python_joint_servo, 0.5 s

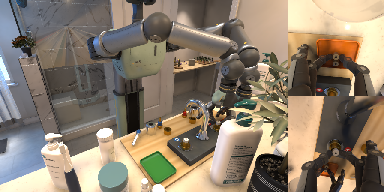R joints 109 -16 -121 62 -66 35 -33, 557 111 83, -3 -1 -100, -93 -37 3, 16, tips 0 -18 144, 23 83 143, 0 15 146, -23 77 145. L joints 109 34 -125 92 -67 16 -35, 564 245 35, -4 0 -100, 100 -2 -4, 16, tips 0 17 144, 23 -78 146, 0 -16 146, -23 -77 145. Torso joints 756. Base. Camera 863 -468 467, -77 48 -41, 53 85 -1
right.servo_j([1.908, -0.280, -2.116, 1.077, -1.159, 0.605, -0.570])
right.gripper.move(0.016)
right.move_thumb(0.000, -0.018, 0.144)
right.move_index(0.023, 0.083, 0.143)
right.move_middle(0.000, 0.015, 0.146)
right.move_ring(-0.023, 0.077, 0.145)
left.servo_j([1.900, 0.592, -2.185, 1.606, -1.162, 0.285, -0.610])
left.gripper.move(0.016)
left.move_thumb(0.000, 0.017, 0.144)
left.move_index(0.023, -0.078, 0.146)
left.move_middle(0.000, -0.016, 0.146)
left.move_ring(-0.023, -0.077, 0.145)
torso.move(0.756)
base.move(0.000, 0.000, 0.000)

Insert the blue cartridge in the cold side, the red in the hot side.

right.servo_j([1.913, -0.278, -2.115, 1.078, -1.161, 0.609, -0.572])
right.gripper.move(0.029)
right.move_thumb(0.000, -0.024, 0.145)
right.move_index(0.023, 0.097, 0.134)
right.move_middle(0.000, 0.022, 0.146)
right.move_ring(-0.023, 0.098, 0.134)
left.servo_j([1.905, 0.591, -2.184, 1.605, -1.166, 0.290, -0.618])
left.gripper.move(0.029)
left.move_thumb(0.000, 0.024, 0.145)
left.move_index(0.023, -0.095, 0.135)
left.move_middle(0.000, -0.022, 0.146)
left.move_ring(-0.023, -0.097, 0.134)
